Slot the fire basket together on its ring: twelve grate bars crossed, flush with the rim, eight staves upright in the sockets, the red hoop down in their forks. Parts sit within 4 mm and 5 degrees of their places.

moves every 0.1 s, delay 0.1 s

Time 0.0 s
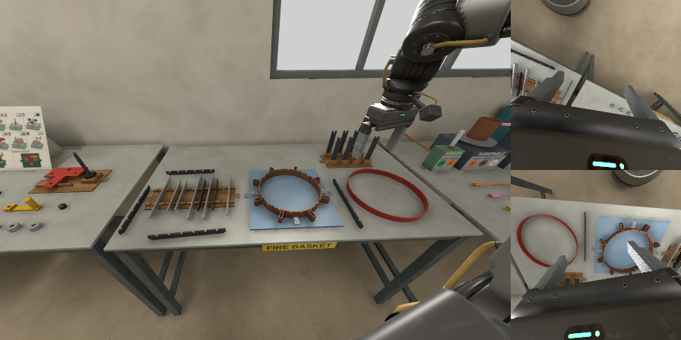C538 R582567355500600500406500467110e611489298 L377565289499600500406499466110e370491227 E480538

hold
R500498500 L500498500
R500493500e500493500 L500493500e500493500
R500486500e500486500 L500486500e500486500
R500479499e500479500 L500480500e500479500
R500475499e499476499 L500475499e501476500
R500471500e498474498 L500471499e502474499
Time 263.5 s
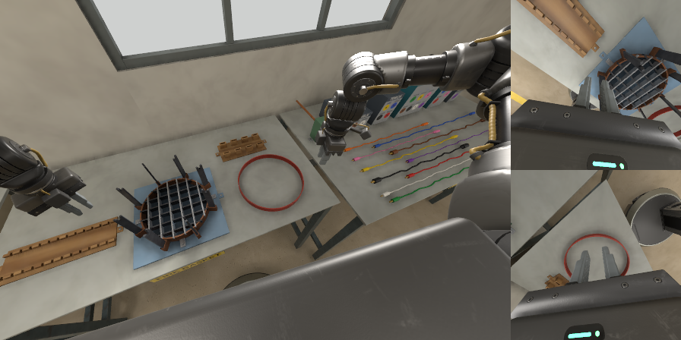C553 R560623354499600500497500400024e613533331 L377621305500600500562500578018e351531255 E485553

hold
hold
R499501501500497500503 L506500502500501500508
R499503502500494500500 L514500506500502500500
R499506505500490500500 L525501511500503500500
R499509506500486500500 L532502514500504500500
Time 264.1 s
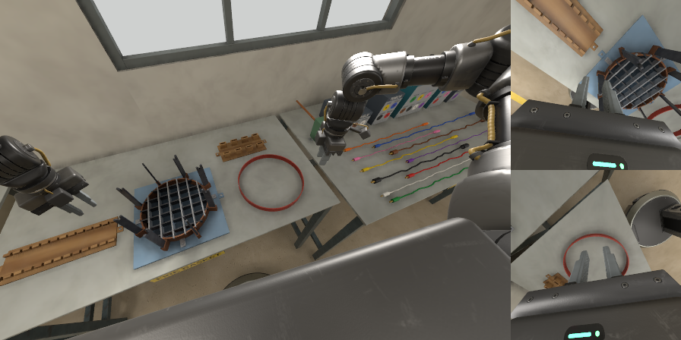C553 R560624354499600500501500400027e613533332 L380621306500600500563500578026e352531257 E485553

R498511508500482500500 L539502516500506500500
R497511508500480500500 L543501518500506500500
R497511508500480500500 L546502519500507500500e527494539
R498511508500480500500 L548502520500507500500
R498512508501480500500 L549501520500507500500
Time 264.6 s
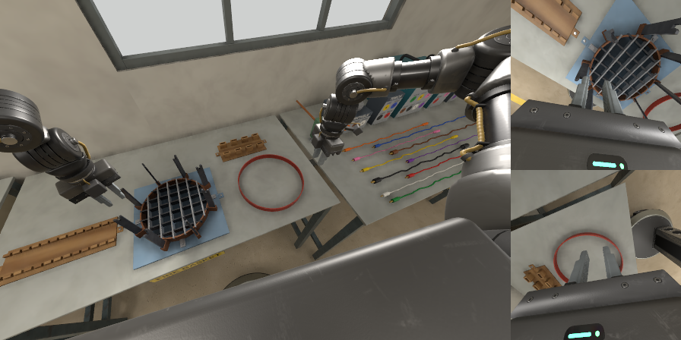C553 R559629358500600500532500405027e609536334 L400622315500600500571500571026e364529276 E485553

R497511509501479500500 L549501521500506499500
R497511509500479500500e492502505 L548502520500506499500
R496511508500480500500e491500505 L547502520500507500500
R497511508500480500500e491502505 L547502520500507500500
R497511508500480500500 L549502520501507500500
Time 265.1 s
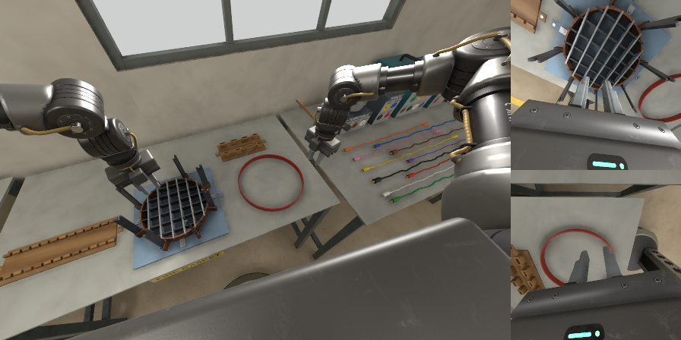C553 R558634362500600500560500420027e606537336 L421623324500600499577501563026e377529290 E485553

R498511508500480500500 L548501520501506500500
R497511508501480500500 L548501520500507500500
R497511508501480500500 L547501520500507499500
R497511509500479500500 L548502520500507499500e547501521
R497511509500479500500 L548502520501506500500
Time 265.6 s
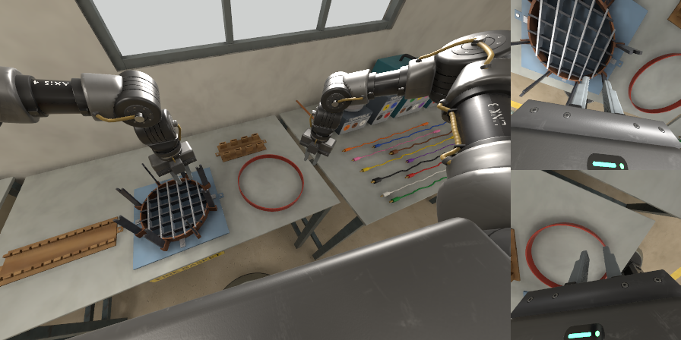C553 R556640366500600500583500445027e602540338 L444623334500600499584501554026e398531304 E485553

R497511508500480500500 L547502520501506500500
R497511508500480500500 L544503519500506500500
R496511508500480500500e493511504 L540505517500506500500
R497511508501480500500e495511503 L534511514500505500500
R497511508501480500500 L529518512501504500500
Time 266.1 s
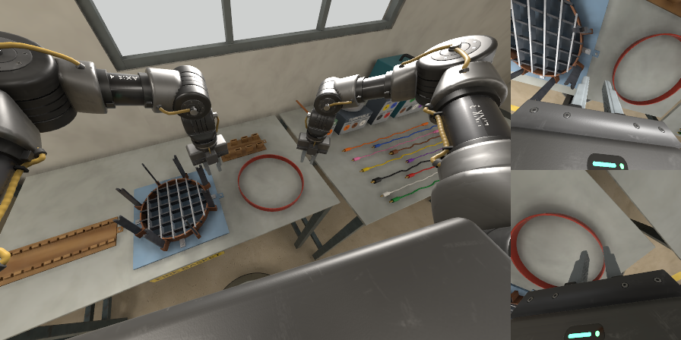C553 R554646370500600500598500480027e597545341 L468626344500600499590501544026e424534312 E485553

R497511508500479500500 L524527510501503500500
R496511508500480500500 L519534508501503499500
R496511508500480500500e493510503 L516541507
R497511508500480500500e495512503 L515543507500502500500
R497510508500481500500 L514541506500502500500
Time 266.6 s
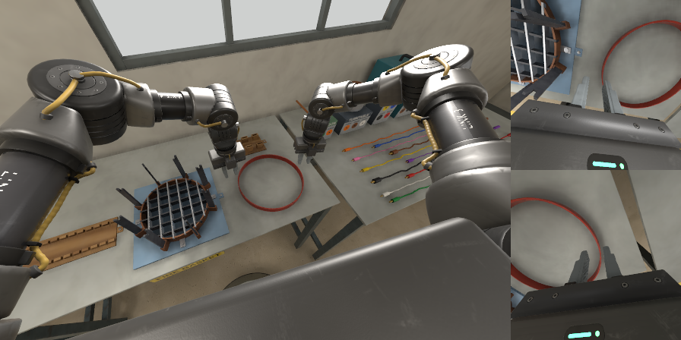C553 R553651374500600500599500511027e593547343 L478638348500600500592500540026e434543314 E485553

R498509507500484500500 L513534505501502500500
R499507505500488500500 L510528503
R498504503500491500500 L506519503501501500500
L503509501
L501503500
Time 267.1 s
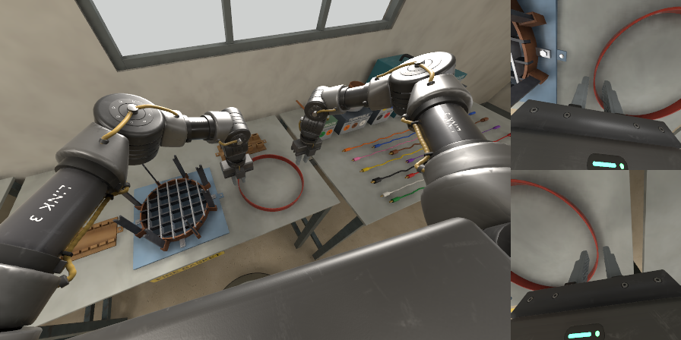C553 R552655377500600500594500535027e590550344 L484655350500600500593500537026e444556314 E485553

hold
hold
hold
hold
R500506499 L500506500
R501514498501500500500 L500513499
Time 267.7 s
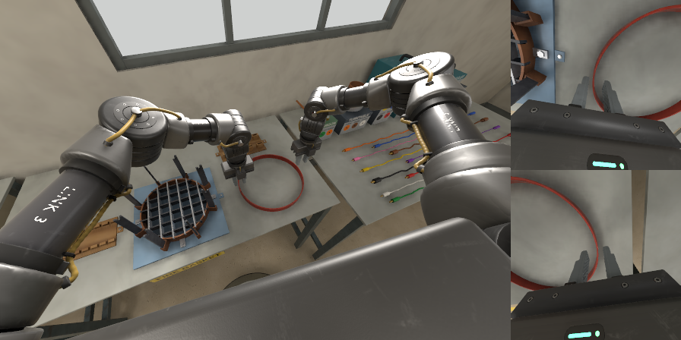C553 R552656377500600500593500537027e589550344 L484656351500600500593500537026e445557314 E485553

R501524498 L500523498e503522498
R501529499 L501529499
R500531499 L500531499
R499527500 L500527500
R500521500 L500520500
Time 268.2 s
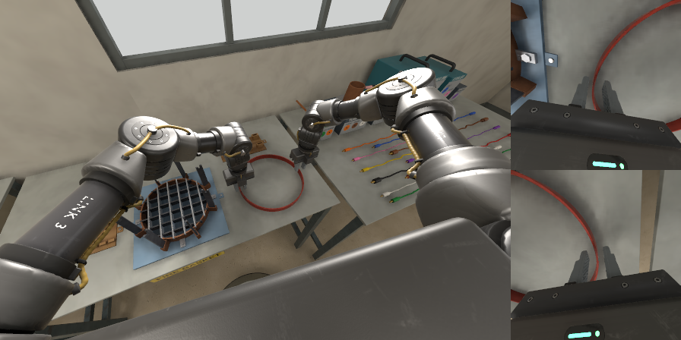C553 R553668376500600500593500537027e588558344 L484668350500600500593500537026e447566312 E485553

R500515500 L500515499
R500508499 L500508499
hold
hold
hold
hold
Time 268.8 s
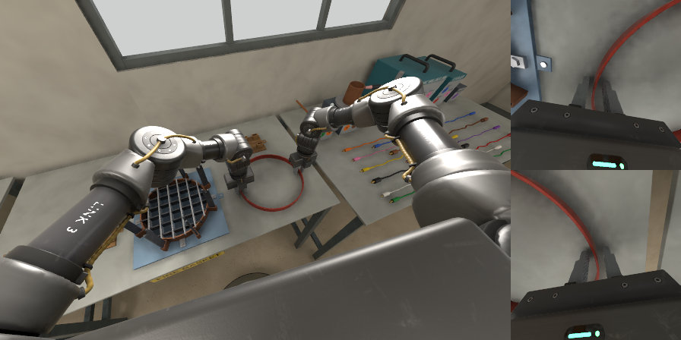C553 R552673377500600500593500537027e586563344 L484673350500600500593500537026e449571311 E485553

R500500500500500500473 L500500500500500500474
hold
hold
hold
hold
hold
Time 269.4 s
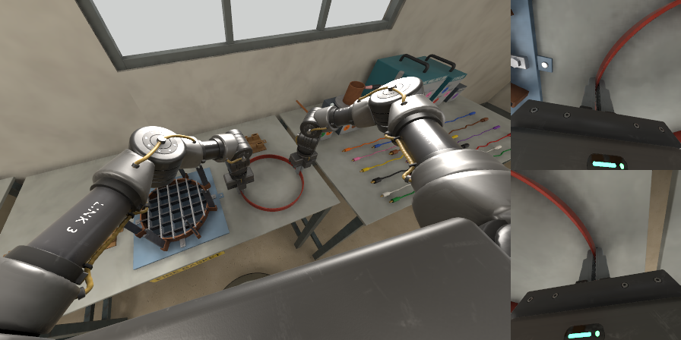C553 R553673377500600500593500537003e586563344 L484673350499600500593501537003e449571311 E485553

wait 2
R499492499 L502492500
R499484500 L502483500
R499470500 L501470501
R498460499 L501460500
R498450499 L500451500
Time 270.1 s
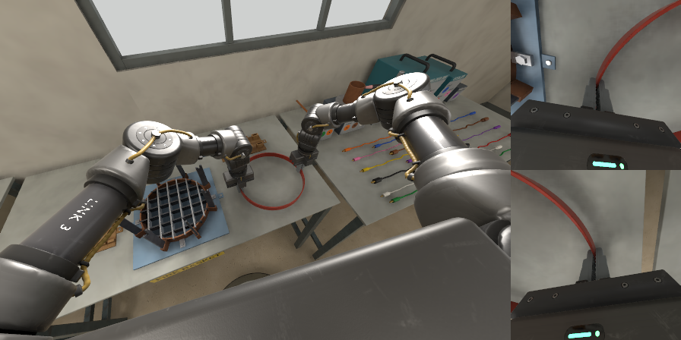C553 R553668376500600500593500536003e588559343 L484668349499600500593501537003e447567312 E485553

R498445499 L501445500
R499443500e509461496 L501443500
R498443499 L501443500
R497444499 L499443499
R493445497 L496445498
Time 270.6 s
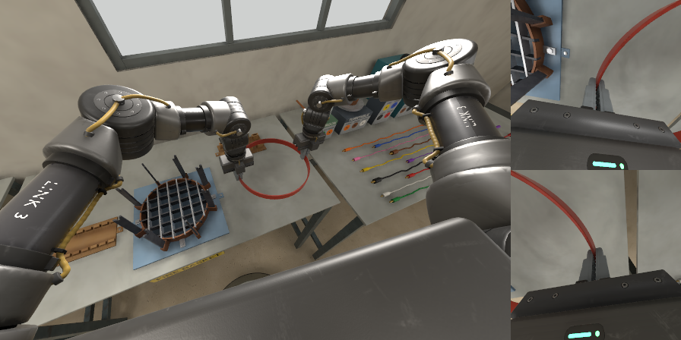C553 R553644376500600500593500536003e593542342 L484644350499600500593500537003e441550314 E485553

R486452495 L488452495e484464497
R478460492 L480461492e476463495
R466472488 L468472488e466467493
R456482485 L458482485e457476492
R449491482 L451491483
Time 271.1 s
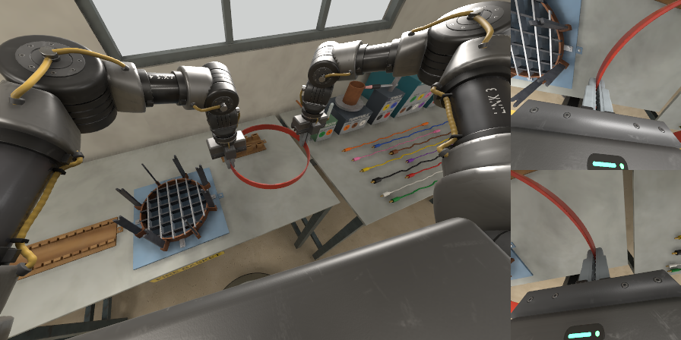C553 R545624374500600500593500536003e591530341 L476624347500600500593500538003e431533312 E485553

R448496481 L449495482
R447499480 L449498481
R448499480e461497505 L450498481
R448499480 L450498481
R448498481 L450498481
